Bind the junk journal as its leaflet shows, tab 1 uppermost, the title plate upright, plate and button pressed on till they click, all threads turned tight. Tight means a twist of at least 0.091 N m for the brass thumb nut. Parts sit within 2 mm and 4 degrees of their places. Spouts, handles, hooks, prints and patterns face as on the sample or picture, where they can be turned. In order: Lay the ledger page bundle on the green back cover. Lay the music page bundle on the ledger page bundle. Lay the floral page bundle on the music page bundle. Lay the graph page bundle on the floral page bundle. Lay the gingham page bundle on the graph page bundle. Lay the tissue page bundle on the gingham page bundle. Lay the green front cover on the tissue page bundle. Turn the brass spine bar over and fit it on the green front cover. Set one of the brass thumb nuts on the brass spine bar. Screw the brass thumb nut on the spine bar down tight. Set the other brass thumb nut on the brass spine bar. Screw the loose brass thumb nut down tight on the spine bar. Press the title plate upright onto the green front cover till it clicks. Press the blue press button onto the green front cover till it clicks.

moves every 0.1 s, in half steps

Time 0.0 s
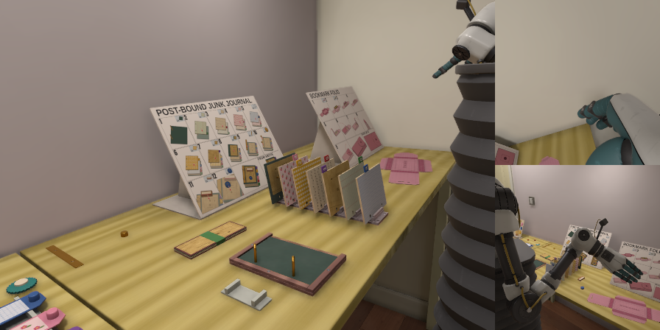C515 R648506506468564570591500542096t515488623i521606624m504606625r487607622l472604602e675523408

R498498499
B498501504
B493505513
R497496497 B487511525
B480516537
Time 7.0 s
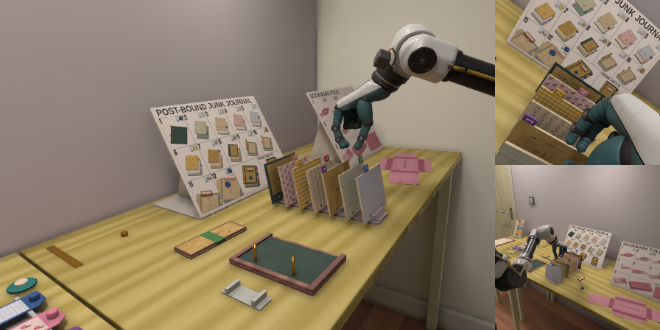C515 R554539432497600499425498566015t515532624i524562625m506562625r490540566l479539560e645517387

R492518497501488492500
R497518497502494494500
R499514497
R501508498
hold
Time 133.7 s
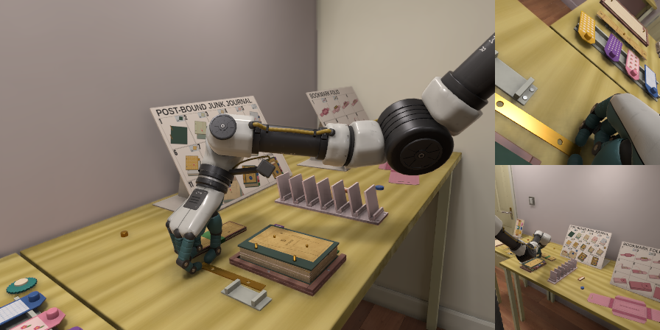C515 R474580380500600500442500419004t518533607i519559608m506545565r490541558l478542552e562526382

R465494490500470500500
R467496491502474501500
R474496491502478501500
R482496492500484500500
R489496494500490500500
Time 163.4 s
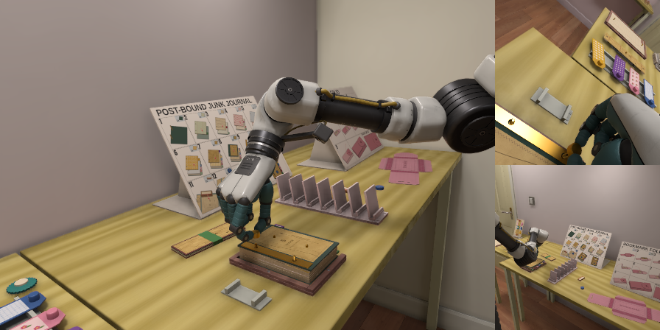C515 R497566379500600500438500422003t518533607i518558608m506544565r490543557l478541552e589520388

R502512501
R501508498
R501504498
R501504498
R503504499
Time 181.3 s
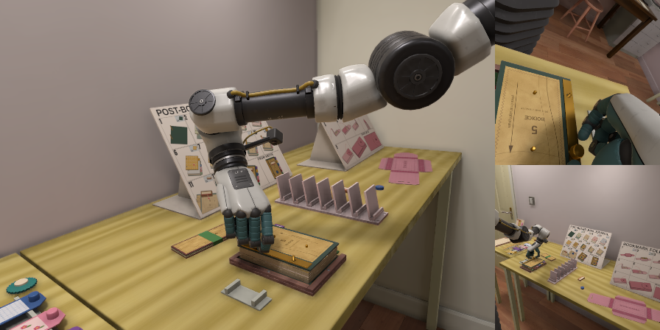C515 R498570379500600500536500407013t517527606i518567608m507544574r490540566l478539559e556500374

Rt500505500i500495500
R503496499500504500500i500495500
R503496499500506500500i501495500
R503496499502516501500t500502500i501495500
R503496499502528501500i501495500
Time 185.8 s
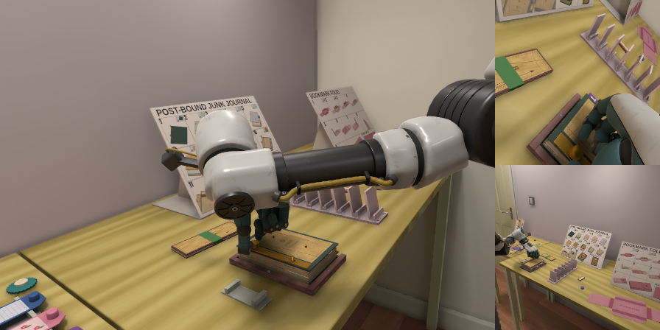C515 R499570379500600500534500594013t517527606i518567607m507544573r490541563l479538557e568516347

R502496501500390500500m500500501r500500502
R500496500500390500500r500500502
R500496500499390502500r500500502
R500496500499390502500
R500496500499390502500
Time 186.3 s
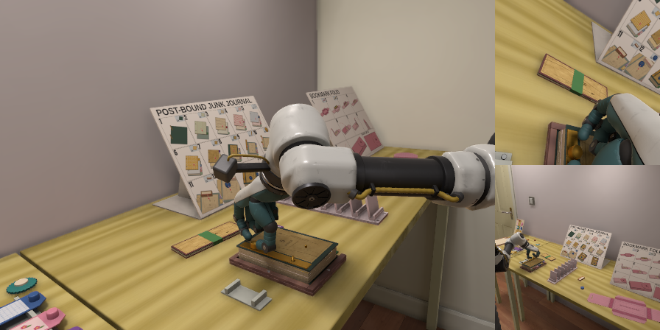C515 R499570379501600499442501581013t517527606i518567607m507544574r490541566l479539559e591530352

R501496498501390503500
R499496497499390502500
R499498497500390500500
R499498497500390500500
R499498497498390499500
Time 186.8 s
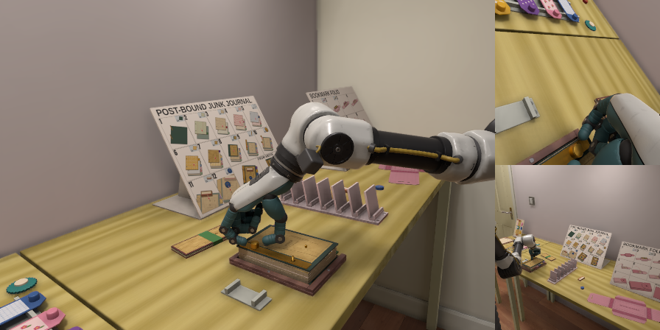C515 R498570379500600501400500499013t517527606i518567607m507544574r490541566l479539559e601531371

R497496497498390499500
R499496497498392499500
R499496497496392499500
R499496497496392499500
R499496496496392499500
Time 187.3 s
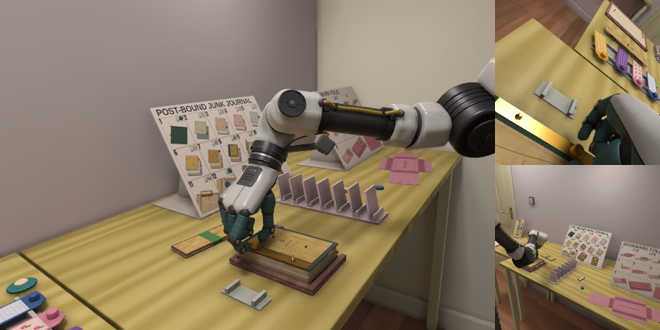C515 R498571379500600501442501418013t517527606i518567607m507544574r490541566l479539559e590522386

R501496496498392499500
R501496496498396499500
R501494496498408499500
R502494494498426499500
R503494497501436498500
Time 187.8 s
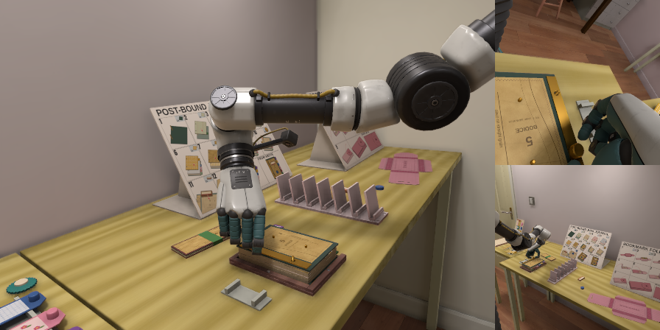C515 R498571378500600500517500401013t517527606i518567607m507544574r490541566l479539559e565508378

R505494498501446498500
R506492496500464500500
R505494498
hold
hold
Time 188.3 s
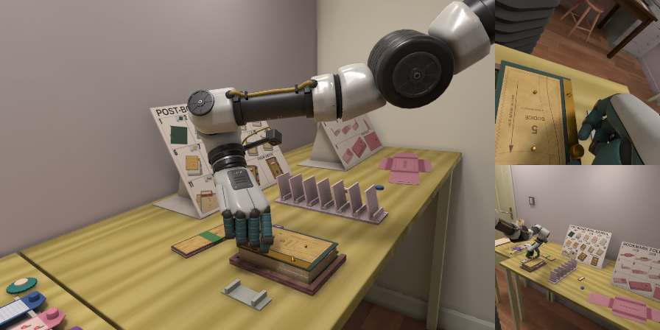C515 R498571378500600500537500407013t517527606i518567607m507544574r490541566l479539559e556500373

Rt500501500i500499500
Rt500505500i500495500
R503496497500502500500
R503496499500504500500i500495500
R503496499500506500500t500502500i500495500
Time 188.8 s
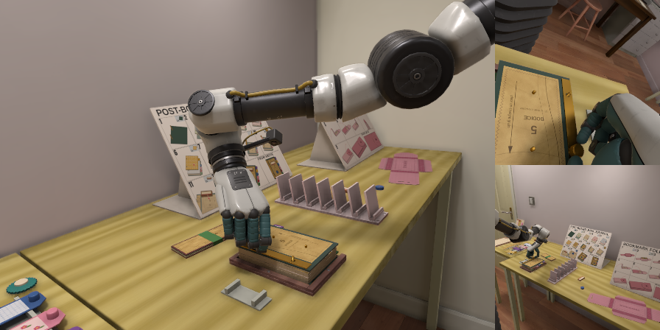C515 R498571378500600500535500406006t517532606i518561608m507544574r490541566l479539559e556500373

R503496499500516500500i500495500
R503496499502528501500t500502500i500501500
R504496501502548501500t500500499i500498499r500500499
R504496501500566500500t501503498i501495497m500500498r500500497l500501498
R504498499500578500500t501505497i501492496m500500497l501500497
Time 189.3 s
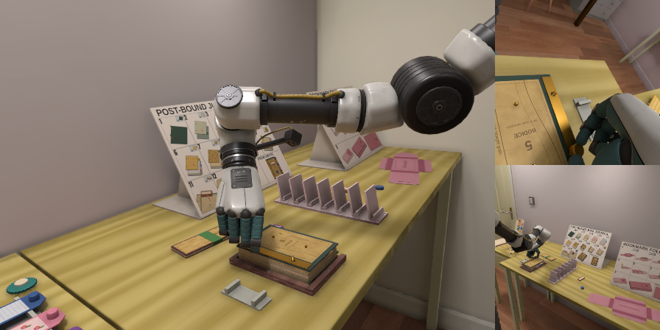C515 R498571378500600501504501400004t517533606i518559608m507544573r490541565l479539559e567510379

R502496501500592500500m500500497r500500497l501500497
R502496501499602502500t501506498i502492497m500500497r499500497l501500498
R503496499499606502500m500500497l500500498
R503496499499606502500m500500497r500500497l500500498
R503498499499606502500t501507497m500500497l500500498
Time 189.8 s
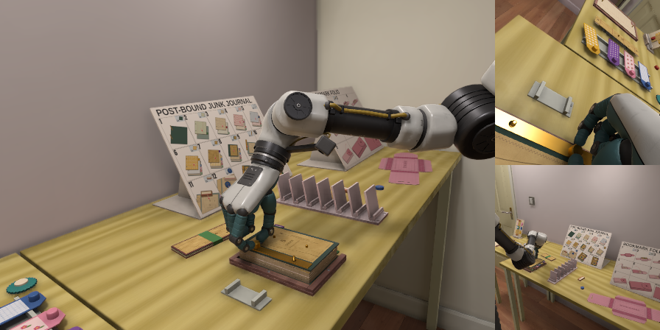C515 R498570379501600500421501438002t518534606i520558608m507544568r490540560l479539554e592523386

R503498499499604502500m500500497r500501497l500501498
R501498498500606500500
R501498498502610501500m500500497r500501498l500501498
R501498498502610501500
R503498499503612499500m500501498r500501498l500501499
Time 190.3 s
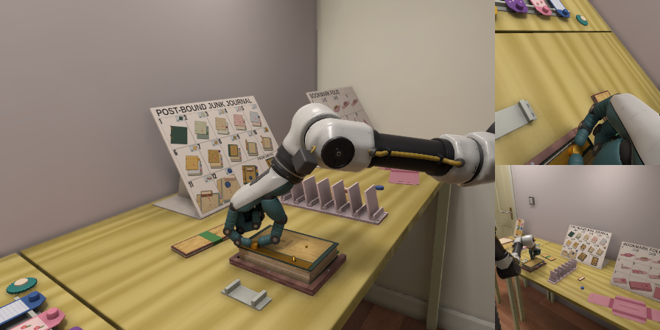C515 R498570379500600499401500517002t518534606i520558608m507544564r490541557l478541552e601531370

R503498499503616499500
R501498498503616499500
R501498498503614499500
R501498498503614497500
R501498496503616497500
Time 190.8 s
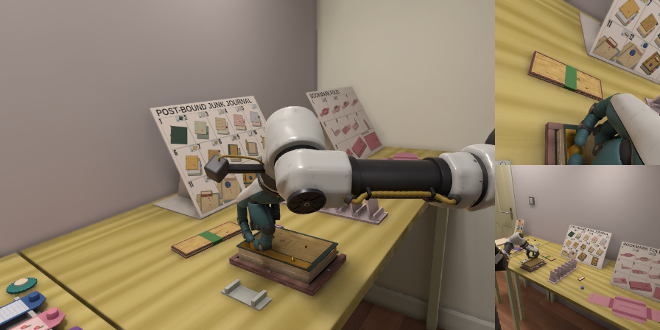C515 R499570379500600499471501596003t518534606i520558608m507545563r490542556l478541551e589529351

R501498496501616498500
R501498496501614498500
R499498497501616498500
R501496498501606496500
R501496498501588498500
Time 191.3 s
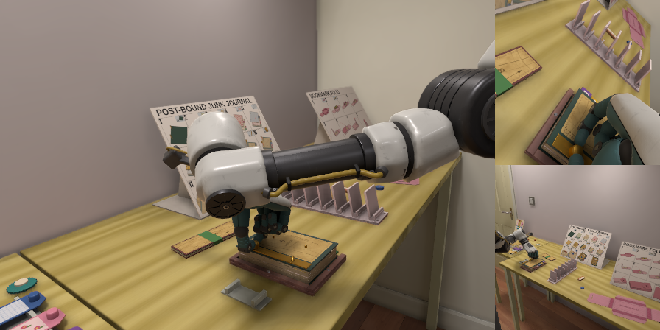C515 R499571378499600500561500579003t517534606i520558608m507545563r490542556l478541551e564513348

R500496500499574497500
R500496500499562497500
R502496501501538498500
R502496501500516500500
hold
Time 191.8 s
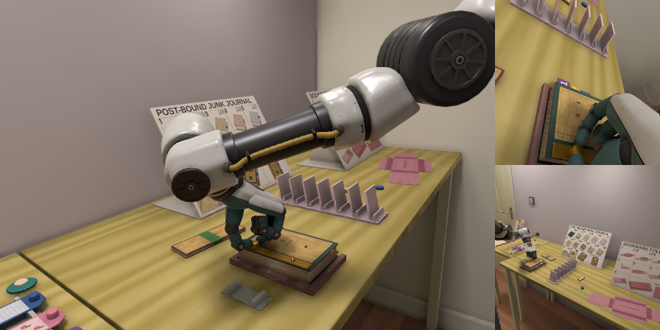C515 R499571378500600500585500552003t517534606i520558608m507545563r490542556l478541551e552499349

hold
Rt502505498i500494497r500501500
R502496501500496500500t501501499i500498499r500501500
R502496501500494500500t500499500i500501500r500499500
R502494501501494498500t500496501i501503500r500499500
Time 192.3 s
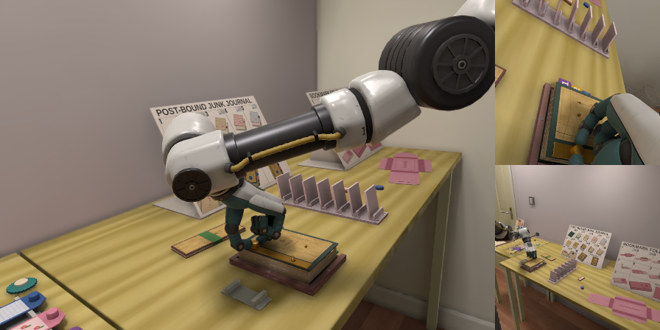C515 R499571378499600500584500554004t517533606i519559608m507545563r490542556l478541551e552500350

R503492499499488497500t500494502i500507500m500500501
R503492499498480499500t500492501i499508500m500499505r500500503l500499504
R505494498500464500500t500497499i498505499m500498507r500499504l500499503
R504494499500448500500m500498507r500499507l501497504
R503496497500422500500i499500500m499500506l501498503
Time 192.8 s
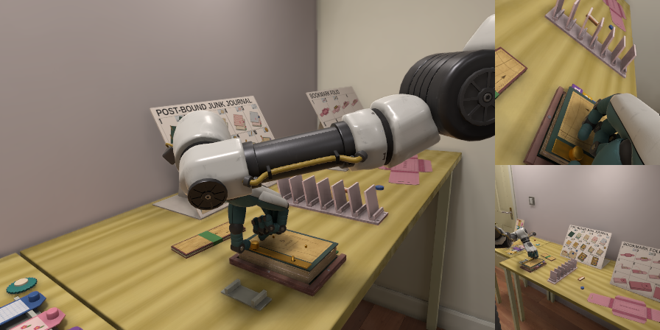C515 R499570379500600499565500576013t517527606i518567607m507543570r491541562l479539556e559508348

R503496499500402500500r500499504l501499503
R503498499502392501500m500501503
R502496501501392503500r500500502l500500502
R500496500499392502500m500500501
R500496500500390500500
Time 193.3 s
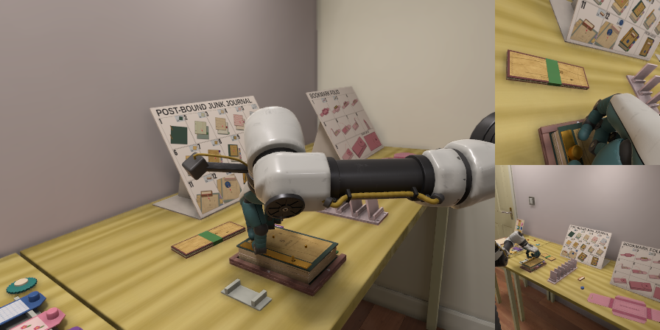C515 R499570379500600499477501597013t517527606i517567608m506544574r491540566l479538559e583526349

R500496500502390501500l500501501
R500498500501390503500
R501498498499390502500
R499496497500390500500
R499496497500390500500
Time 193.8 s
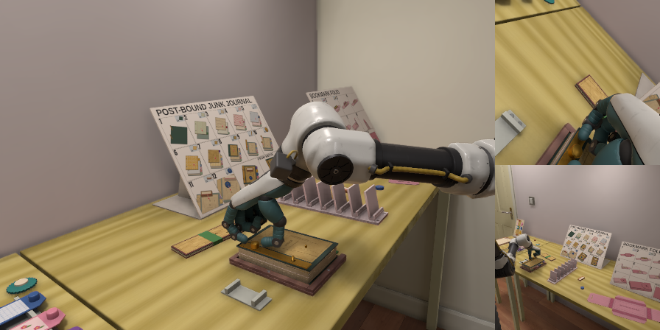C515 R498570379501600501407500536013t517527606i517567608m506544574r491540566l479539560e599532362

R499496497497390501500
R499498497497390501500
R499496497498390499500
R499496497498392499500
R499496497498394499500
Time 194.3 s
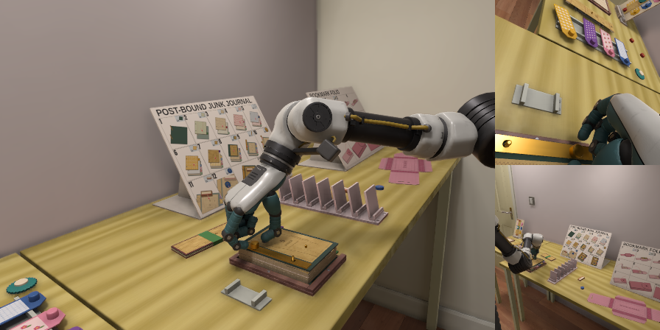C515 R498570379500600501416501446013t517527606i517567608m506544574r491540566l479539560e597526383

R499498497498394499500
R499496496496390499500
R499494496496390499500
R499494496498394499500
R501496496499408497500
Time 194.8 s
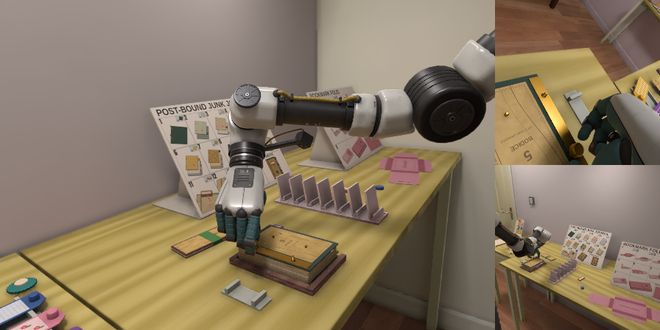C515 R497571379499600500493500400013t517527606i517567608m506544574r491540566l479539560e574514383

R504494495499428497500
R506494496501438498500
R505494498500446500500
R504494495500464500500
hold
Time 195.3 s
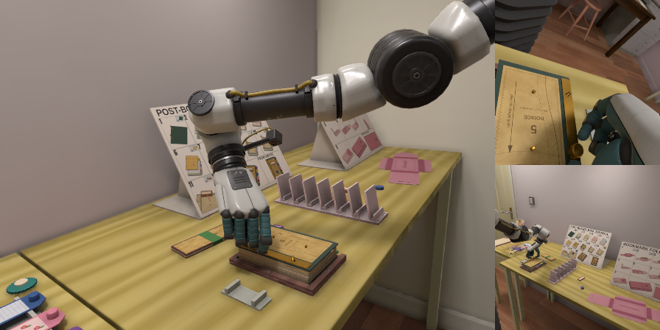C515 R498571378500600500537500407013t517527606i517567608m506544574r491540566l479539560e556500373

hold
hold
hold
hold
R504496499t501505500i501495500
R504494499500502500500
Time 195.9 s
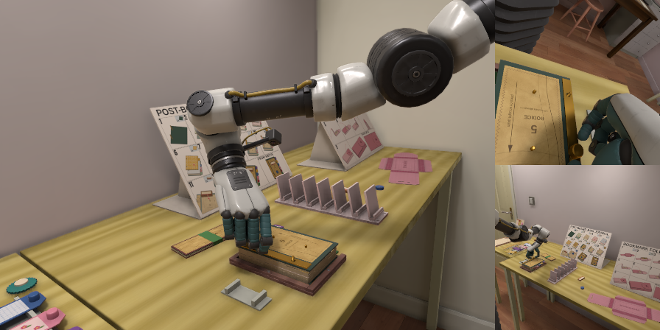C515 R498571378500600500537500407012t517528606i518566608m506544574r491540566l479539560e556499373

R506494500500504500500i500495500
R504496499500506500500i500495500
R503496499500514500500t500501500i500495500
R501496498500528500500t500502500i501495499
R503496499502550501500t500503500i500500499
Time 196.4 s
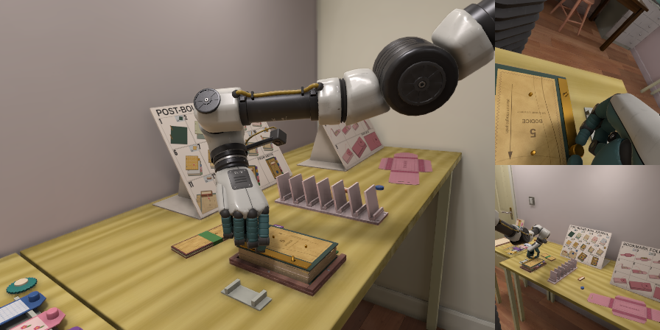C515 R498571378501600500526500403004t518532606i518559608m506543574r491540566l479539560e560504375

R502496501502568501500t500500499i500498499
R504496501500582500500t500503498i501494497m500500498r499500498l500500498
R502496501497594501500t501506497i502491496m500500497r500500497
R502496501499604502500m500500497r500500497l501500497
R502496501500608500500m500500497r500500497
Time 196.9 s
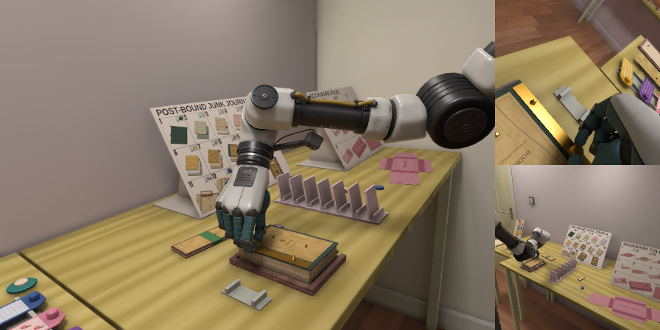C515 R498571379500600500455501411003t518533606i519559608m506544571r490540563l479539558e584519386

R502496501500604500500m500500497r500500497l501501498
R501498498499604502500m500500497r500500497l501500498
R501498498501606503500m500500497r500500497l500500498
R503498499502606501500
R503496499502608501500m500500497r500501497l500500498
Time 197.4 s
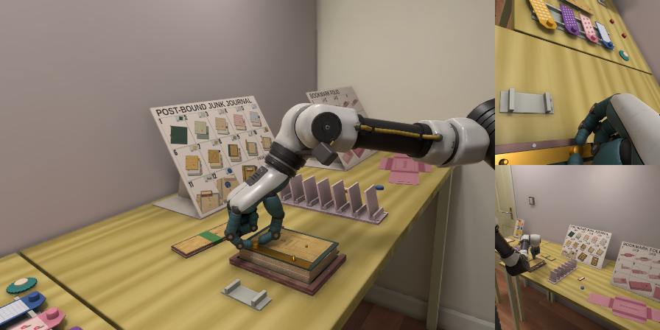C515 R498570379500600499402500481003t518533606i519559609m506544567r490540559l479540554e601529379

R501498498502612501500
R500498500503612499500m500500497l500501498
R501498498501614498500
R501498498503616499500m500501498r499501499l500501499
R501496496503616499500
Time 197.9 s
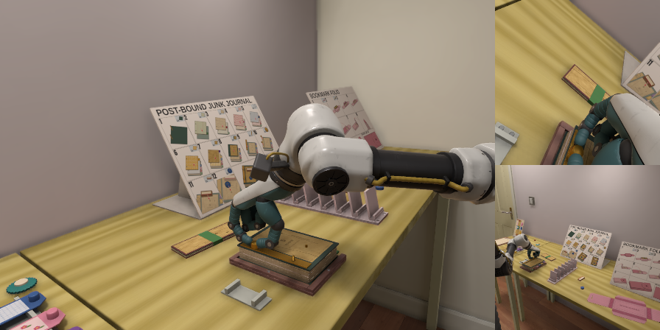C515 R499571379500600499430501571003t518533606i519558609m506544563r490541557l478541552e596532356

R501496496503614497500
R501498496501616496500t501506497r500502499l500501499
R501496496501616496500
R501496496501616498500
R501496496501614498500
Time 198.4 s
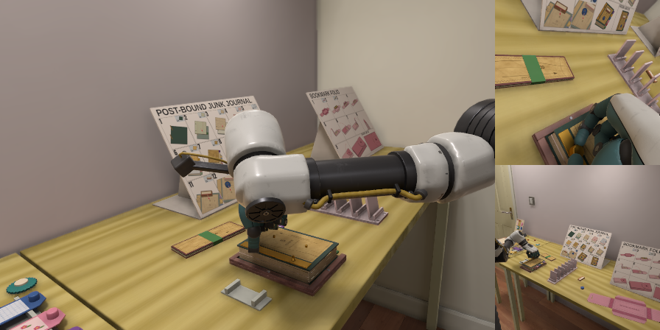C515 R499571379499600499522501598003t518533606i519559608m506545563r490543556l478542551e574521347

R501496496501606496500
R501496496501588496500
R501496496499574497500
R501496496498560499500
R503494497499534497500
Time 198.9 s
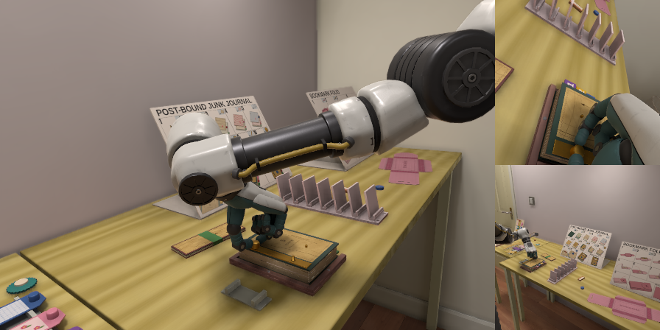C515 R499571379499600500580500560003t517534606i519559608m506545563r490543556l478542551e554501349

R503494497501512498500
hold
Rt502505497i500493496
Rt501503498i500495497
Rt500501499i500498499
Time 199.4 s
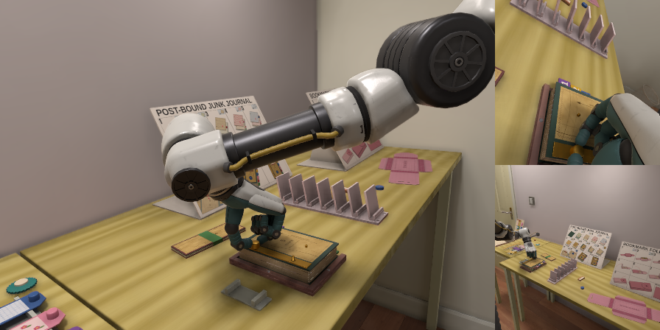C515 R499571379500600500585500552003t518534606i518559608m506545563r490543556l478542551e552499350

R503496499500498500500t499499500i501500500
R503496499500496500500t499497500i500503500
R503496497500496500500t499495500i500505500
R503494497500490500500t499493501i499508499m500499504r500498504l500499503
R503492499500484500500t500497500i499505499m500498507r500499503
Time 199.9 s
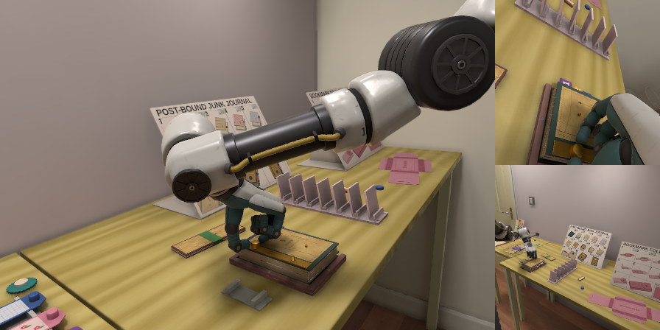C515 R499570378500600500583500556011t517528606i518564608m506544563r490543557l478542551e553500349

R504494501500468500500t500499500m500499509r500498507l501498506
R504494499500452500500r500499504l500499503
R504496499500428500500m500501504r500500504l500500503
R503496499499406502500r500500502l500500502
R503498499499394502500m500500502r500500502
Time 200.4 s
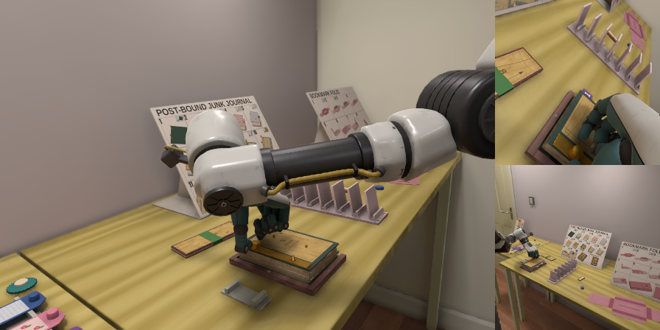C515 R499570379500600499546501589013t517527606i518567608m506544573r490541563l478540557e567516347

R502498501502390501500r500500502
R500496500502390501500r500500502l501500501
R500496500500390500500r500499501
R500496500500390500500r500499501
R500496500499390502500l500499501
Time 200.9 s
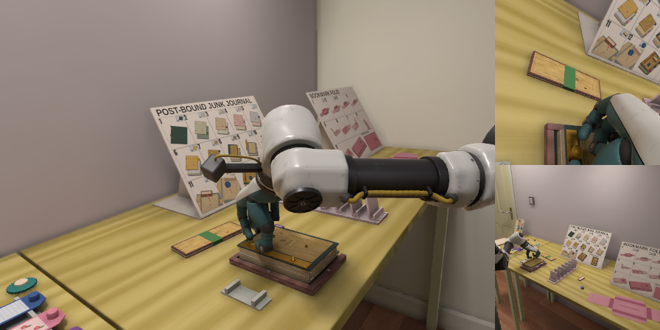C515 R499570379501600500453501588013t517527606i517567608m506543574r490540566l479540559e590530351

R501496498499390502500
R499496497499390502500
R499498497499390502500
R499498497499390502500
R499498497498390499500
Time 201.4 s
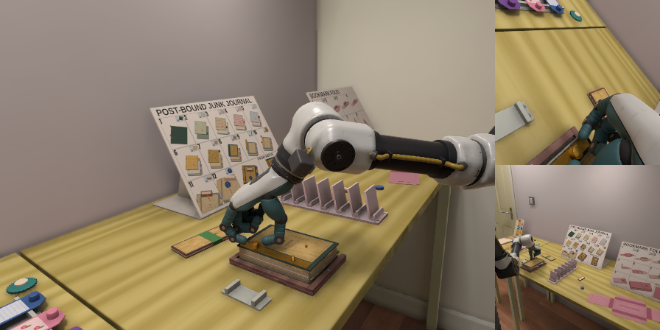C515 R498570379500600501401500513013t517527606i517567608m506543574r490540566l478539560e601531370

R499496497498388499500
R499496497498390499500
R499496497498392499500
R499496497498394499500
R499496496496392499500
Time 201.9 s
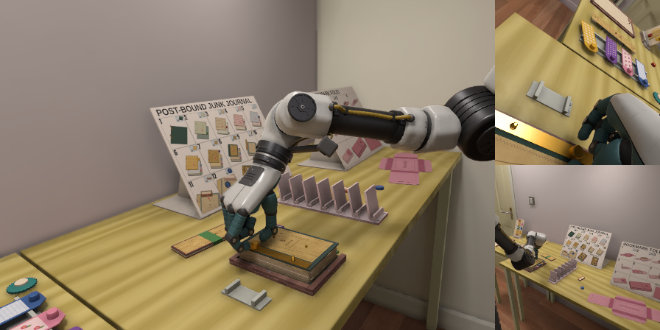C515 R498570379500600502432501427013t517527606i517567608m506543574r490540566l478539560e591522386

R499496496496392499500
R499496496498392499500
R501494496498406499500
R504494495498424499500
R505494498501438498500
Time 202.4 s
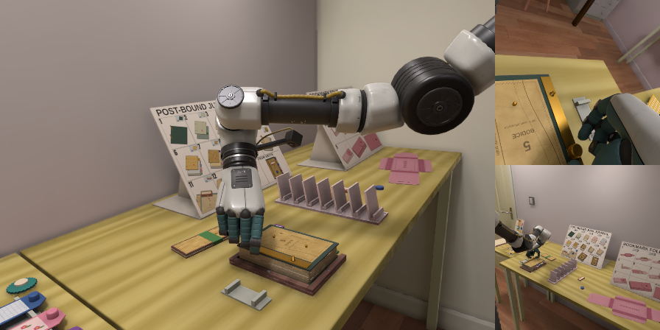C515 R498571378500600500509500400013t517527606i517567608m506543574r490540566l478539560e566509379

R503496497501442498500
R503494497500460500500
hold
R507496498502496501500
hold
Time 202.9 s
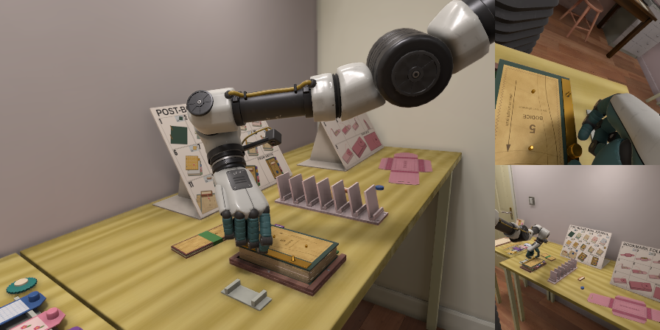C515 R498571378500600500537500407013t517527606i517567608m506543574r490540566l478539560e556500373

hold
hold
R501494498t500505500i500495500
R502494501500502500500
R504496501500504500500i500495500
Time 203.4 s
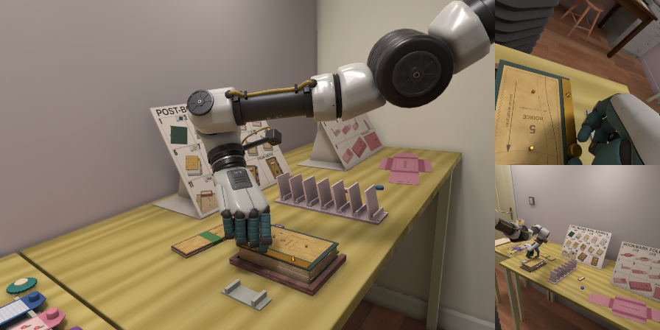C515 R498570378500600500536500407008t517531606i518564608m506543574r490540566l478539560e556500373

R504496499500506500500i500495500
R503496499500514500500t500501500i500495500
R503496499500528500500t501502500i501495500
R504498499500548500500t500503500i500500499
R504496501502566501500t501503499i501496498
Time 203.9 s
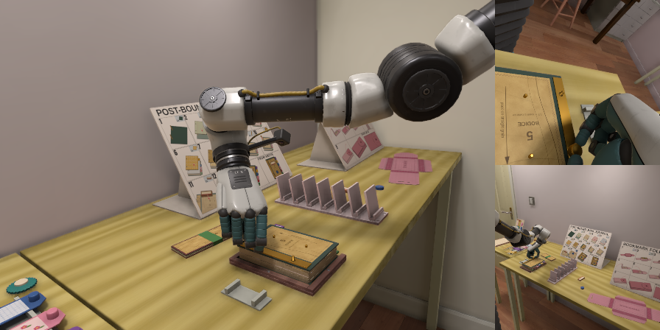C515 R498571379500600500517500402003t517533607i518559608m506543574r490540566l478539560e563506377

R504496501500580500500t502512493i503487492m500500497r500500497l501501498
R503496499500594500500t503520487i504479486
R503496499500602500500t503523485i502478483m500500497r500500497l501500497
R505496498499606502500t504524484i499477483m500500497r500500497l500500497
R503496499499606502500i503476482m500500497r500500497
